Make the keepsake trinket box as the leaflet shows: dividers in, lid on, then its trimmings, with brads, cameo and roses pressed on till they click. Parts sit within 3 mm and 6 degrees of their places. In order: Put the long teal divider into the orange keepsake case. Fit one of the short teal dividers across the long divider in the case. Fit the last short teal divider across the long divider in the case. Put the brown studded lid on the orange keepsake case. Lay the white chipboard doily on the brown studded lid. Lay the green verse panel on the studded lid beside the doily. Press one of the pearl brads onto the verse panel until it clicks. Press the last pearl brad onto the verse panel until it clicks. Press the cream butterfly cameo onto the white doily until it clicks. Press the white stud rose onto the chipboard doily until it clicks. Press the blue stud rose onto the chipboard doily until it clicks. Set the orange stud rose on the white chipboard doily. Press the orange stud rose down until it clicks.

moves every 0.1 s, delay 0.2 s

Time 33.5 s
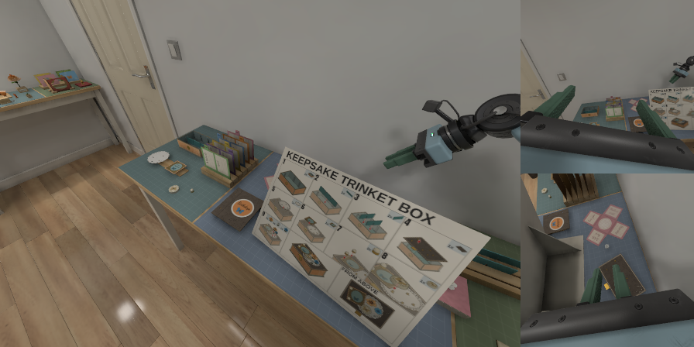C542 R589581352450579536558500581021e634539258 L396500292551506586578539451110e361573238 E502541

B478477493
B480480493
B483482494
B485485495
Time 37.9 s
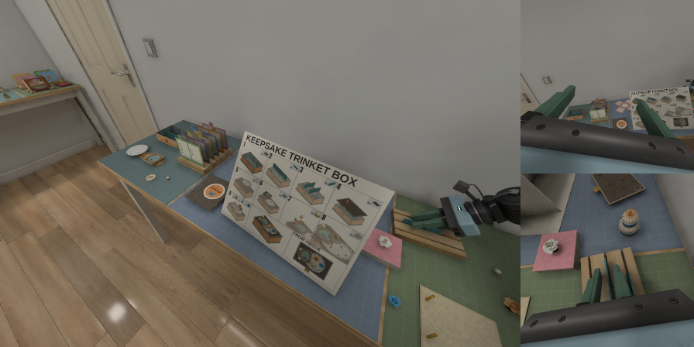C542 R622628336438573529542500591021e637559251 L396500292551506586578539451110e361573238 E502541

hold
R500500500500500500479
hold
hold
hold
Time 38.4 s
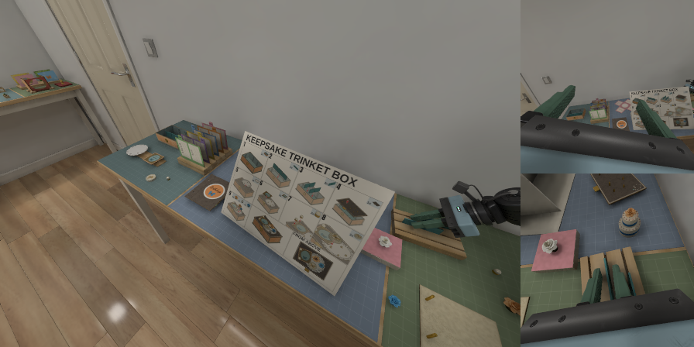C542 R622628336438573529542500591014e637559251 L396500292551506586578539451110e361573238 E502541

R500499500
R500495500
R500490500
R500485500
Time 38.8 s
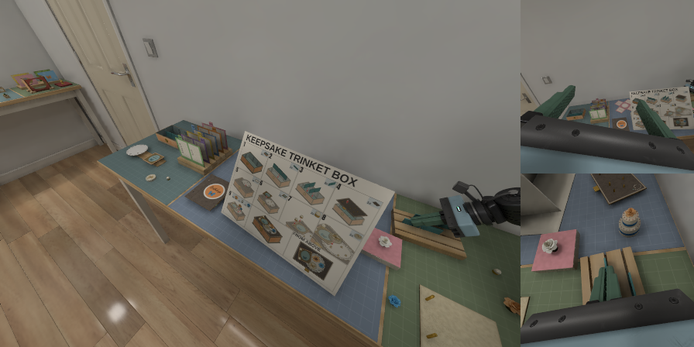C542 R622628336438573529542500591002e637559251 L396500292551506586578539451110e361573238 E502541

R501483500
R500483500
R500484500
R500490500
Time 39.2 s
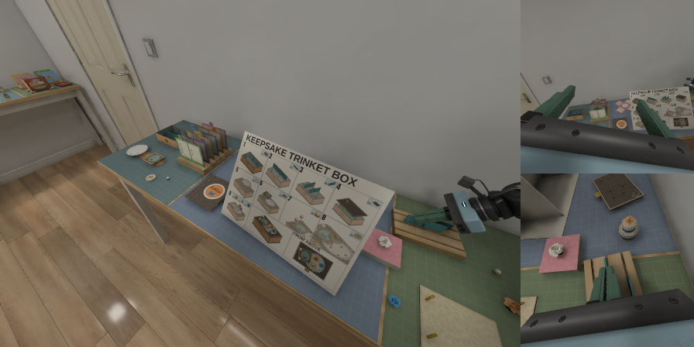C542 R622622336438573529542500591002e638557249 L396500292551506586578539451110e361573238 E502541

hold
hold
hold
R498488503500503500500
R496474506500505500500e504486494
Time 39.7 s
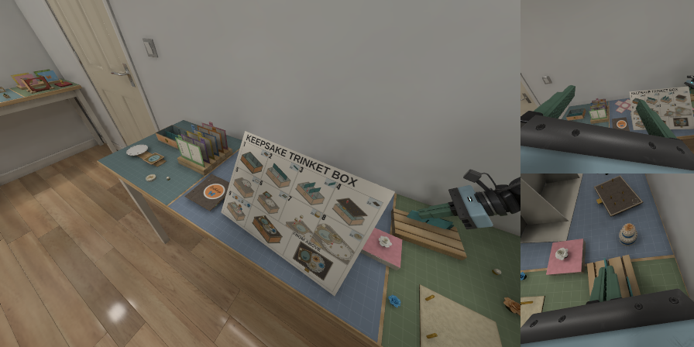C542 R622618336438573529542500591002e639555248 L396500292551506586578539451110e361573238 E502541

R494462509500507500500
R493456510500509500500
R492452511500510500500
R492449512501510500500
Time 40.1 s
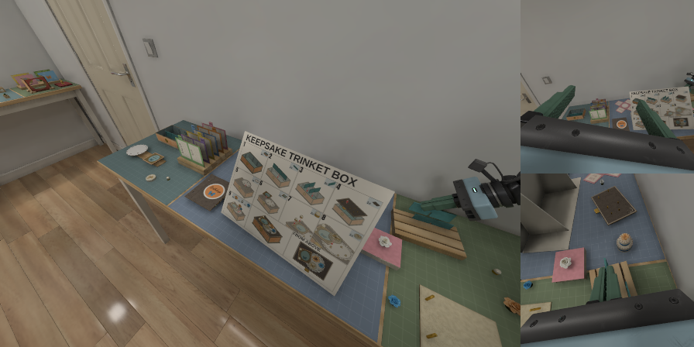C542 R621608338440573533548500588002e640550246 L396500292551506586578539451110e361573238 E502541

R491448513501510500500
R492450512500511500500
R491453513500512500500
R490458515500513500500e498484503
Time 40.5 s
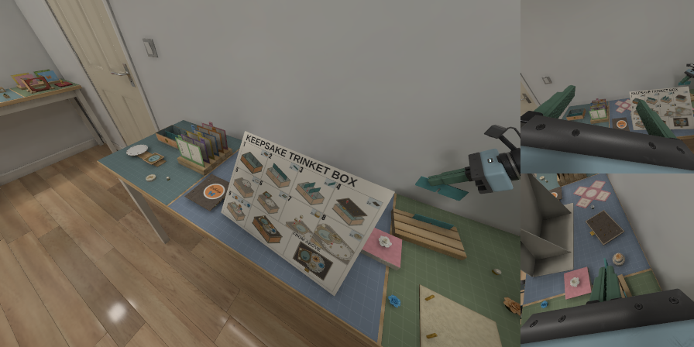C542 R617587343446573542561500579002e642544243 L396500292551506586578539451110e361573238 E502541

R488468517500514500500
R487478518500516500500
R487489519500517501500
R487494520501518501500
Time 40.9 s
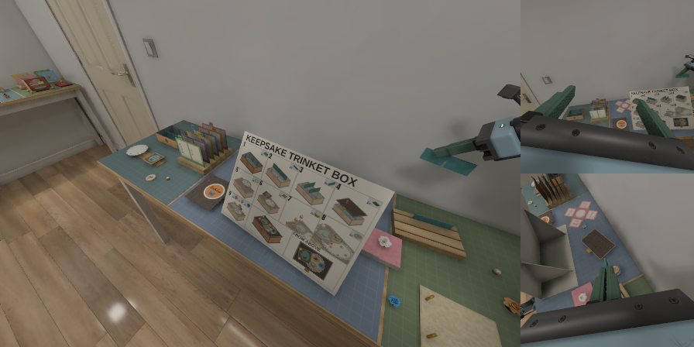C542 R613569349455573552575499566002e641538244 L396500292551506586578539451110e361573238 E502541

R487499519500518500500
R488500518500517500500
R489500515500515500500
R491499512500511500500
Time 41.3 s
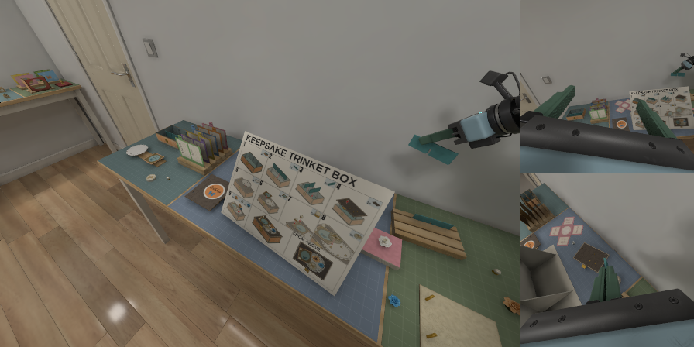C542 R607566357470573561590500544002e639535249 L396500292551506586578539451110e361573238 E502541

R496499506500506500500
R499501502
hold
hold
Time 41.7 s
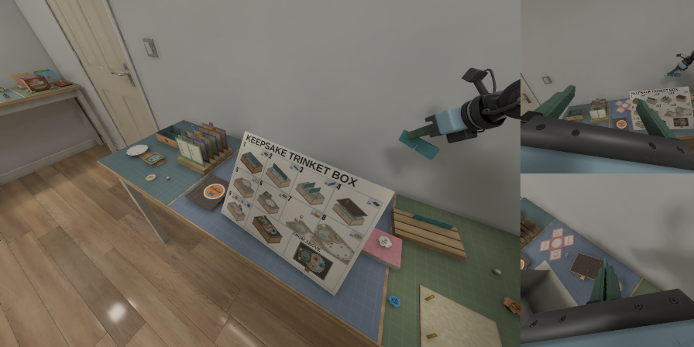C542 R604565363481573566596500529002e636533253 L396500292551506586578539451110e361573238 E502541

hold
B500501500
B501503500
B502505500
B503506500
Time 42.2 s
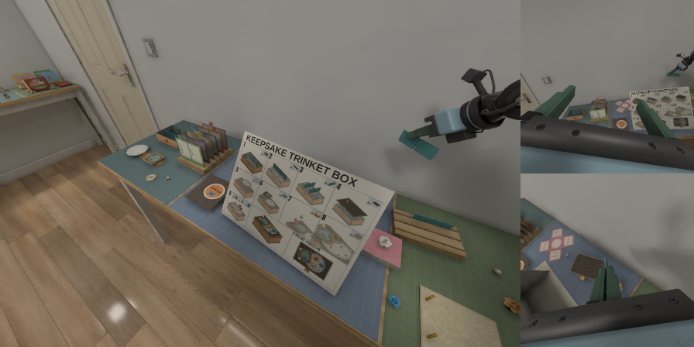C542 R603566363481573566596500528002e636533253 L396500292551506586578539451110e361573238 E502541

B504508500
B505510500
B505512500
B506514500
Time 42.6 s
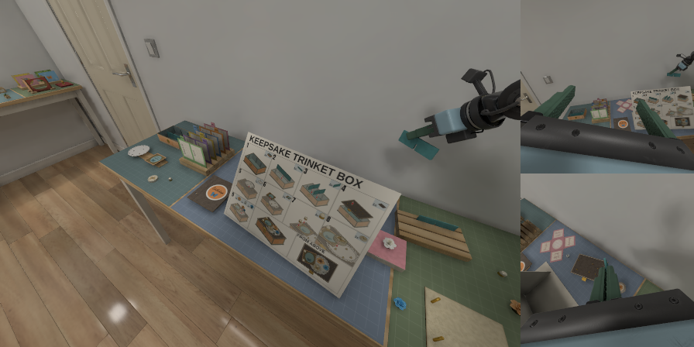C542 R604566363481573566596500528002e636533253 L396500292551506586578539451110e361573238 E502541

B506515500
B507517500
B508519501
B509520501
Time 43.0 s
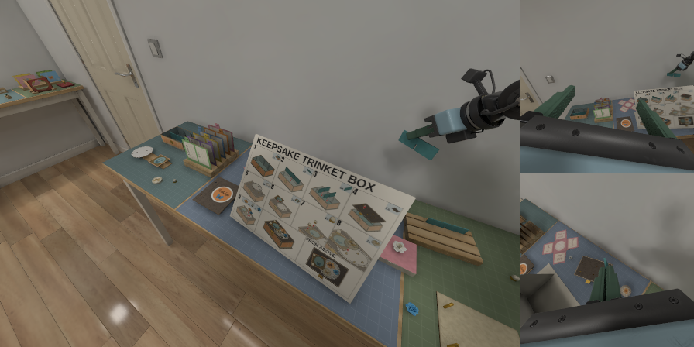C542 R604566363481573566596500528002e637533253 L396500292551506586578539451110e362573238 E502541

B510522500
B510524500
B511525500
B511526500
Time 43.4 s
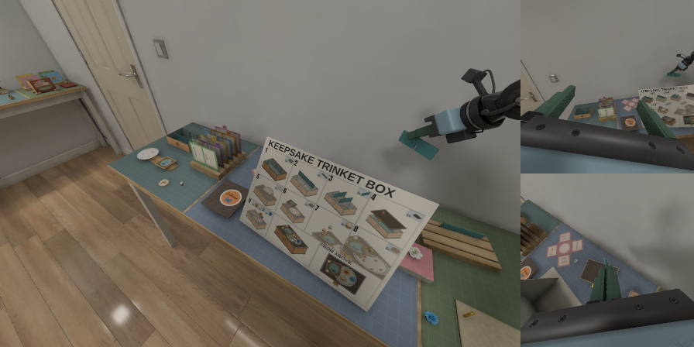C542 R604566363481573566596500528002e637533252 L396500292551506586578539451110e362573237 E502541

B512528500
R500500500 B513529500
B513530501
B514532501
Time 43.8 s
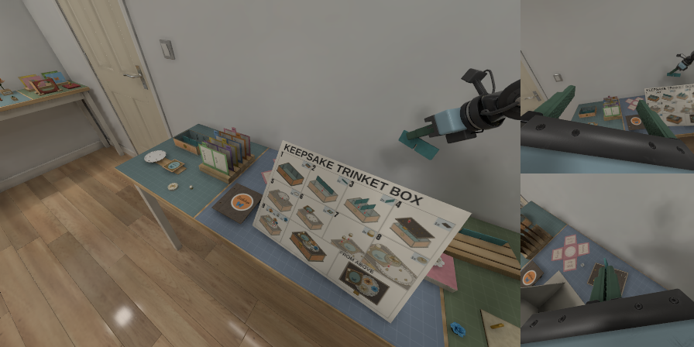C542 R604566363481573566596500528002e637533252 L396500292551506586578539451110e362573237 E502541

B514533500
B515534500
B515535500
B515536500
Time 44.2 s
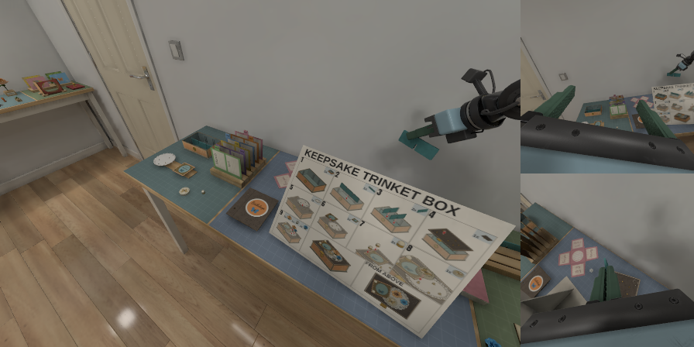C542 R604566363481573566596500528002e638533252 L396500292551506586578539451110e363573237 E502541

B516537500
B516537501
B516538501
B517539501
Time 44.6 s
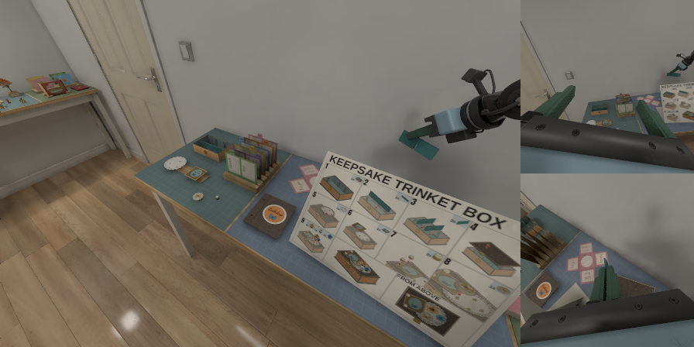C542 R604566363481573566596500528002e638533252 L396500292551506586578539451110e363573237 E502541

B517539500
B517540500
B517540500
B518540501
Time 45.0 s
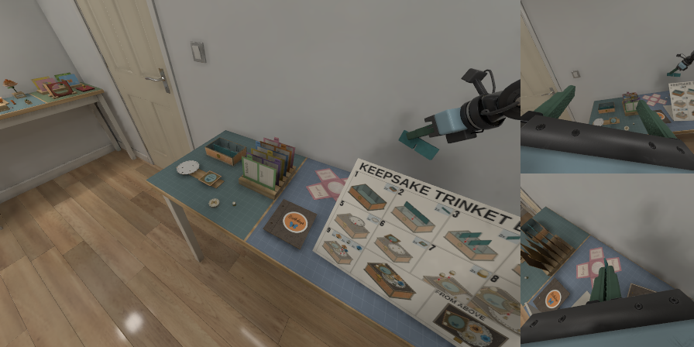C542 R604566363481573566596500528002e638533252 L396500292551506586578539451110e363573237 E502541

B518541501
B518541500
B517541500
B517541500
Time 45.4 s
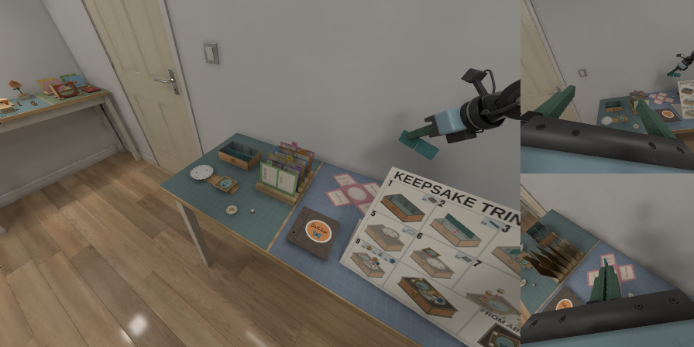C542 R604566363481573565596500528002e638533252 L396500292551506586578539451110e363573237 E502541

B518540500
B518540500
B517540501
B517540501
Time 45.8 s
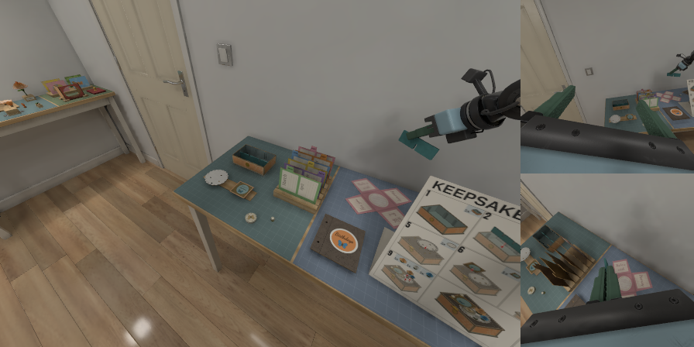C542 R604566363481573566596500528002e638533252 L396500292551506586578539451110e363573237 E502541

B517539501
B517539500
B516538500
B516537500
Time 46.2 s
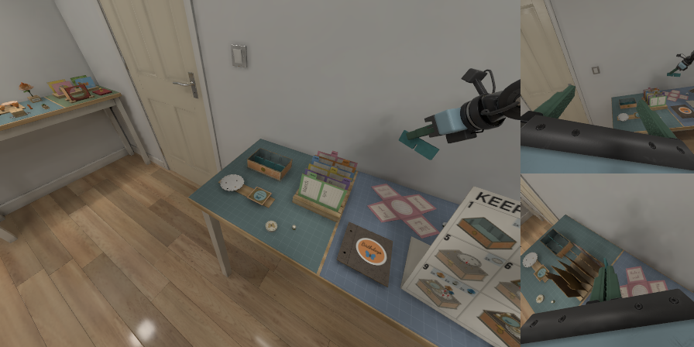C542 R604566363481573566596500528002e638533252 L396500292551506586578539451110e363573237 E502541

B516536501
B515536500
B515535500
B515533500
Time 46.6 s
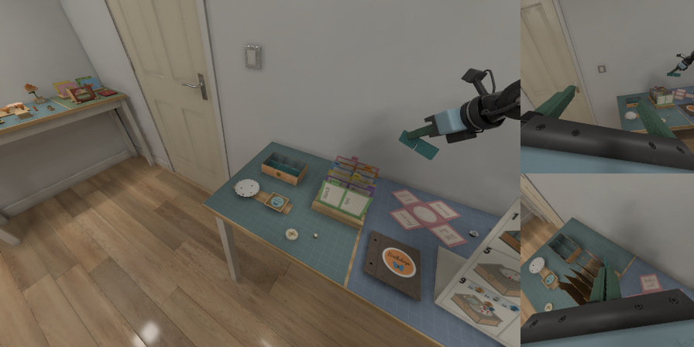C542 R604566363481573566596500528002e638533252 L396500292551506586578539451110e363573237 E502541

B514532501
B513531501
B513530500
B512529500
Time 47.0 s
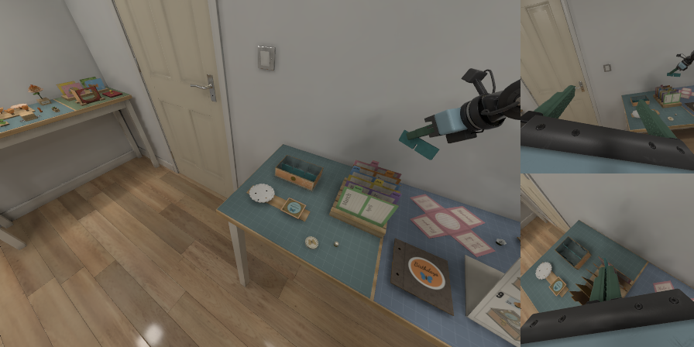C542 R604566363481573565596500528002e638533252 L396500292551506586578539451110e362573237 E502541

B512528500
B511526500
B511524500
B510523501
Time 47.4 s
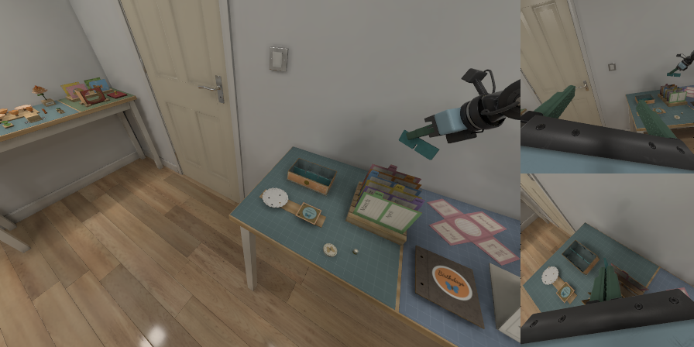C542 R604566363481573566596500528002e638533252 L396500292551506586578539451110e362573237 E502541

B509522501
B508520500
B508518500
B508516500
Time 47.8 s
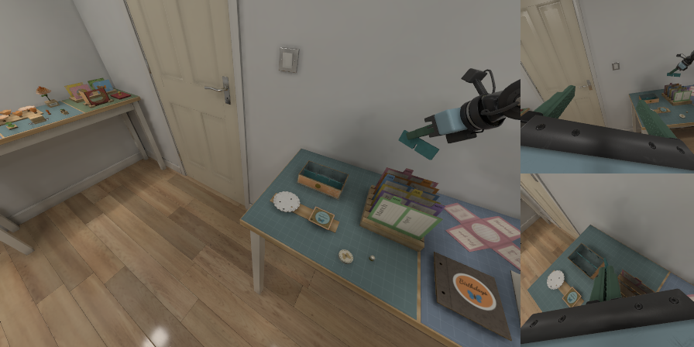C542 R604566363481573565596500528002e637533252 L396500292551506586578539451110e362573238 E502541

B507515500
B505513500
B504511500
B504510500
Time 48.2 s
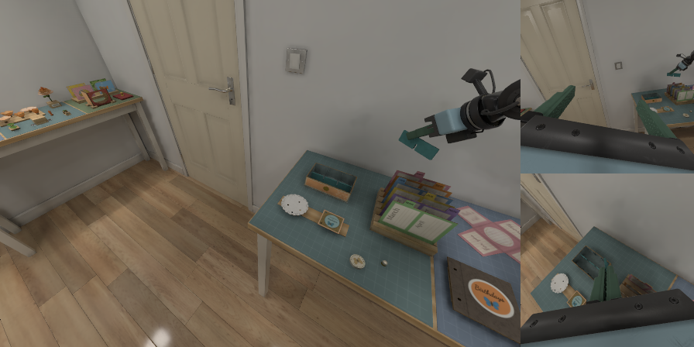C542 R604566363481573565596500528002e637533252 L396500292551506586578539451110e361573238 E502541

B504508500
B503506500
B502504500
hold
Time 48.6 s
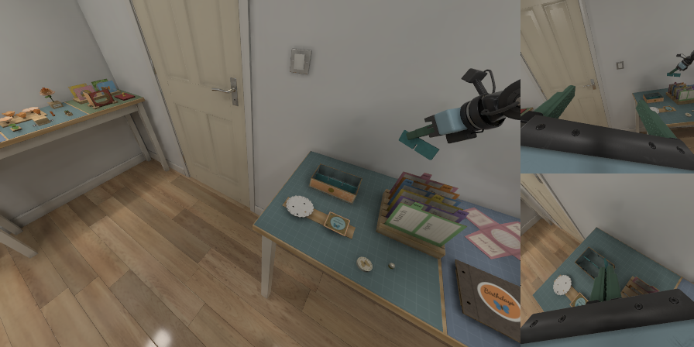C542 R604566363481573566596500528002e637533253 L396500292551506586578539451110e361573238 E502541

hold
hold
hold
hold
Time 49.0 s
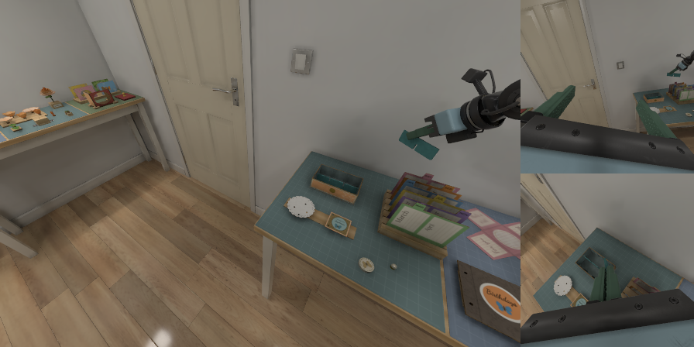C542 R604566363481573566596500528002e636533253 L396500292551506586578539451110e361573238 E502541

hold
R497500504500504500500
R493500510500509500500
R489499514500513500500
R488500516500516500500
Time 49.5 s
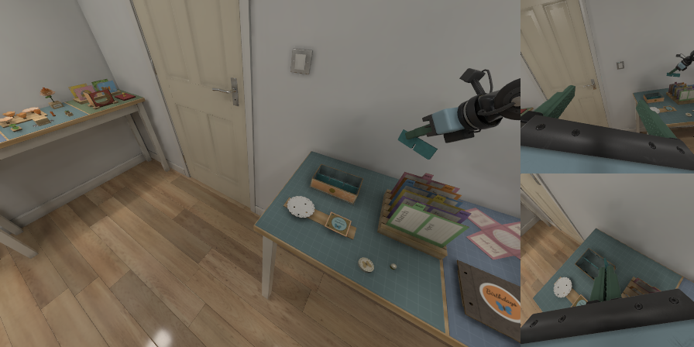C542 R603566364483573566597500524002e636533254 L396500292551506586578539451110e361573238 E502541

R487501517500517500500
R487502517500517500500
R488507517500518500500
R488515516501517500500
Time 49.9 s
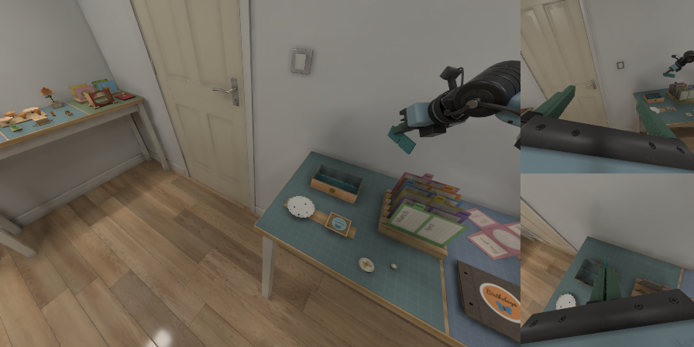C542 R598566371499573568600500501002e630530262 L396500292551506586578539451110e361573238 E502541

R488526514501515500500e479502524
R490535512500514500500e479506523
R491542511500513500500e480511521
R492547510500512500500
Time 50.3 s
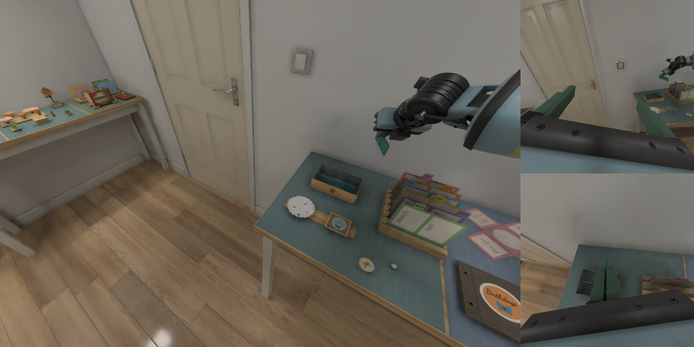C542 R592574377516573566597500477002e621529272 L396500292551506586578539451110e361573238 E502541

R491549510500511500500
R491550509500510500500
R492547508500510500500
R493544507500510500500
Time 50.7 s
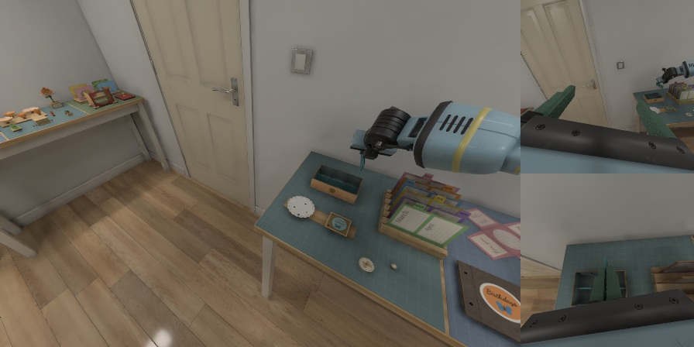C542 R589595382528573562592500460002e612536281 L396500292551506586578539451110e361572238 E502541

R494538507500508500500
R495530505500506500500e480516510
R497516503
R499505501
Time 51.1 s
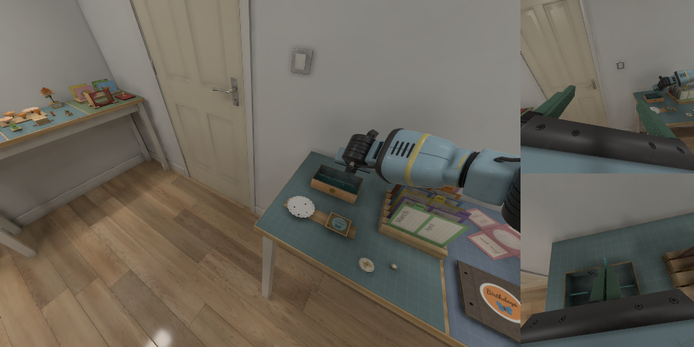C542 R586613385536573558585500448002e602547288 L396500292551506586578539451110e361573238 E502541

R500501499500500500500
hold
hold
R501501500
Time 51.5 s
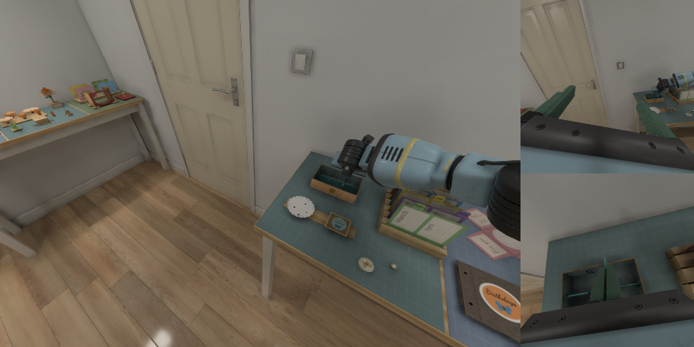C542 R585616386537573557584500446002e598549290 L396500292551506586578539451110e361573238 E502541

R502503500500501500500
R503505500
R502505500
R501505500
R501505500
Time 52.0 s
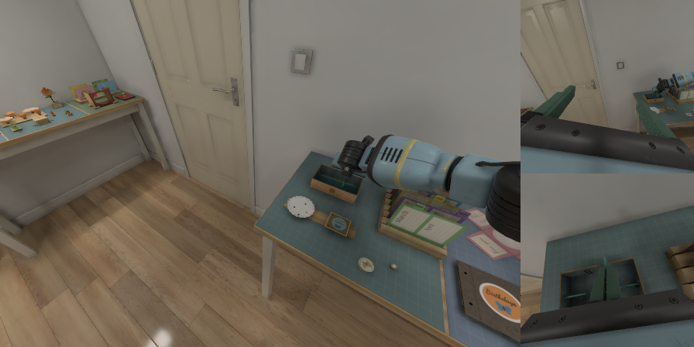C542 R586617386537573557584500446002e598550290 L396500292551506586578539451110e361573238 E502541

R500505500
R500504500
hold
R500501500
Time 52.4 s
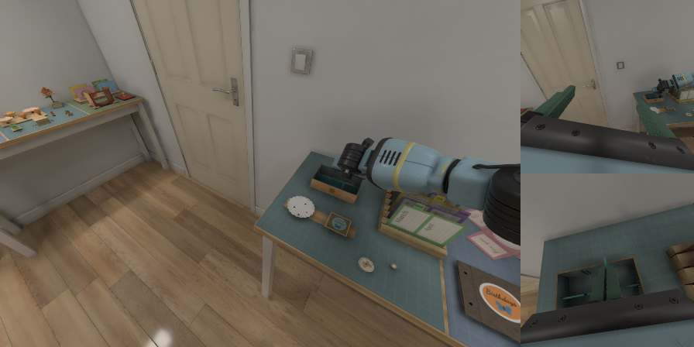C542 R586619386537573557584500446002e598551290 L396500292551506586578539451110e361573238 E502541

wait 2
R499501500
R499502500
R499504500500500501500
R500507500
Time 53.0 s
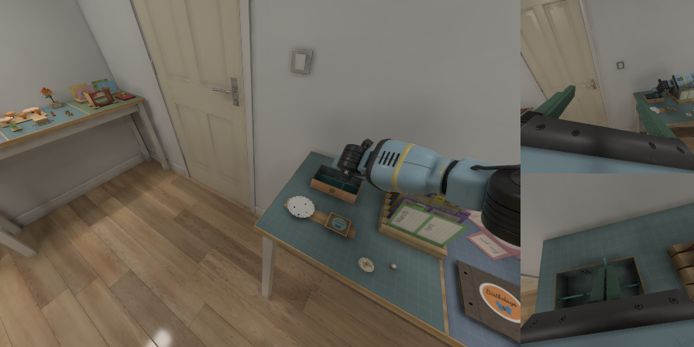C542 R586620386537573557584500446002e598552290 L396500292551506586578539451110e361573238 E502541

R500511500
R500514500
R500515500
R500515500
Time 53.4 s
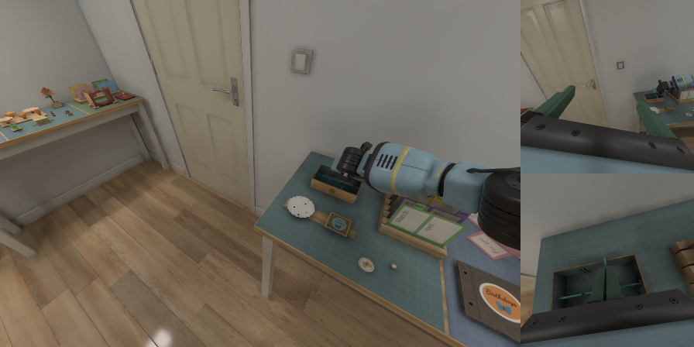C542 R586623386537574557584501446002e597554290 L396500292551506586578539451110e361573238 E502541

R500512500
R500509500
R500504500
hold
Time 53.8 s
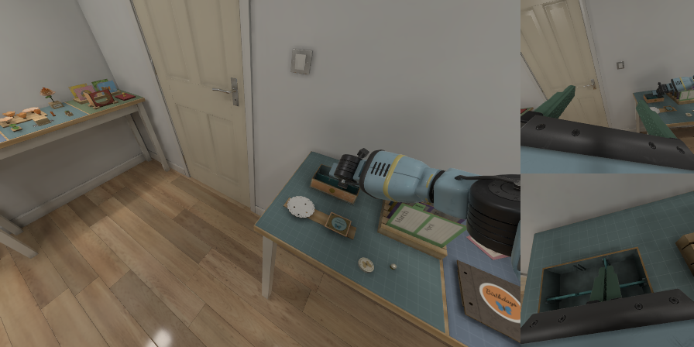C542 R586629386537574557584500446002e595557290 L396500292551506586578539451110e361573238 E502541

hold
hold
hold
hold
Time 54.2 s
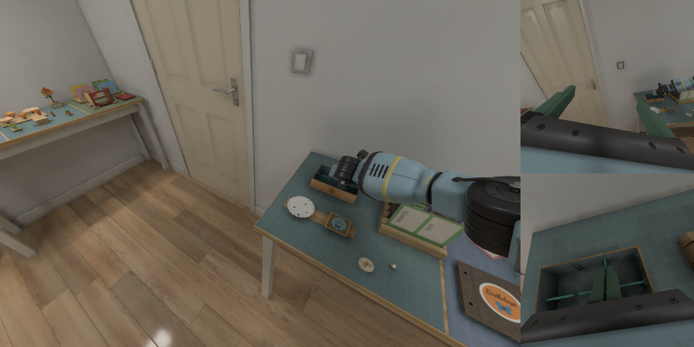C542 R586630386537573557584501446002e595558290 L396500292551506586578539451110e361573238 E502541

R500501500500500500513
hold
hold
hold
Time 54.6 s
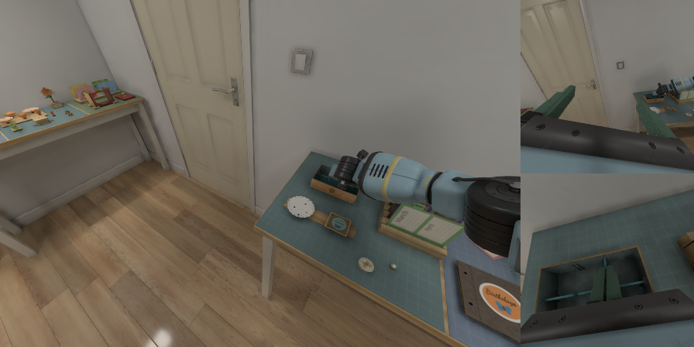C542 R586630386537573557584501446006e595558290 L396500292551506586578539451110e361573238 E502541

R499498500
R499492500
R500485500
R501478500
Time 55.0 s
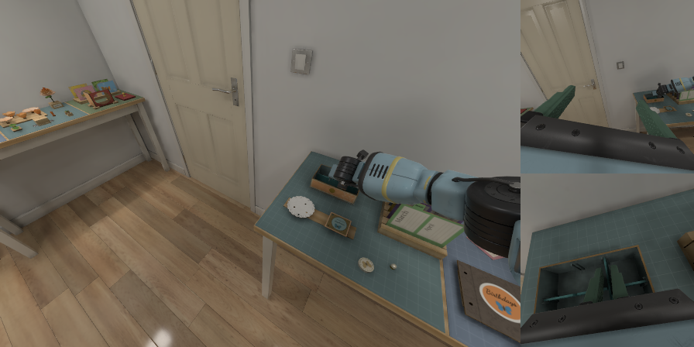C542 R586630386537573557584500446015e595558290 L396500292551506586578539451110e361573238 E502541

R500474500
R500473500e506482499
R500478500e504484499
R501488500
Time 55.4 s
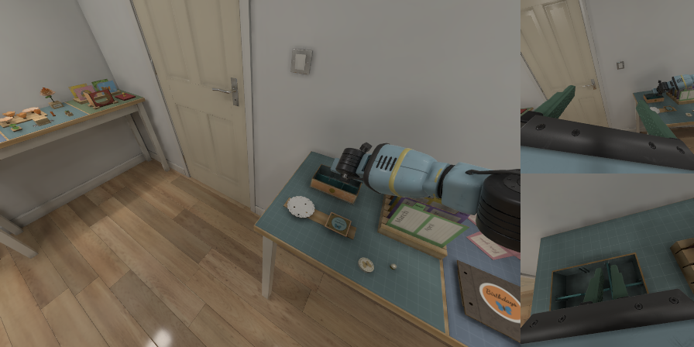C542 R586621386537573557584501446015e598553290 L396500292551506586578539451110e361573238 E502541

hold
R500501500
hold
R501497499
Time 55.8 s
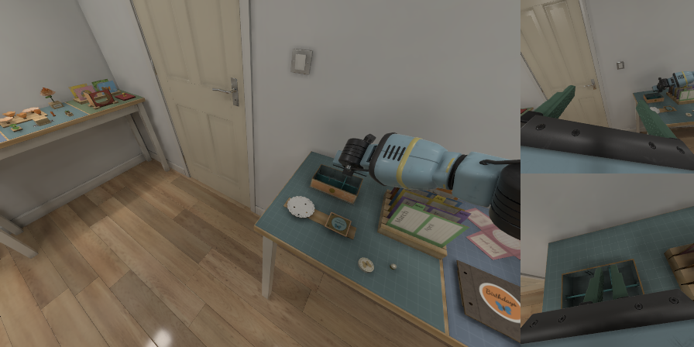C542 R586616386537573557584500446015e599549290 L396500292551506586578539451110e361573238 E502541

R507489495500503500500
R515480490500506500500
R521471486500508500500
R525465483500509500500
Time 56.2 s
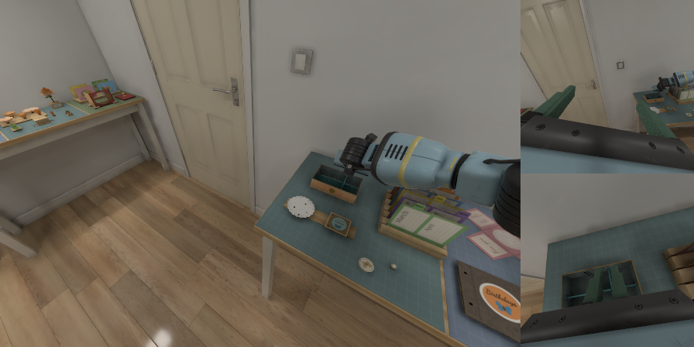C542 R587614385538573556583500444015e600548289 L396500292551506586578539451110e361573238 E502541

R527462481500510500500
R528461480500511499500
R529461480500512499500e516479486
R529461480499511500500e515478485
